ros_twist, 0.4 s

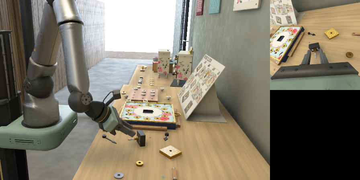R 436 -128 66, 68 42 -61, 38 -90 -20, 28. Base. Camera 519 -937 453, -8 96 -28, 100 9 3

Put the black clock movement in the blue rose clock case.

twist: {linear: {x: 0.007, y: 0.012, z: -0.019}, angular: {x: -0.16, y: -0.08, z: 0.00}}
gripper: {position: 0.028}
cmd_vel: {linear: {x: 0.000, y: 0.000}, angular: {z: 0.000}}
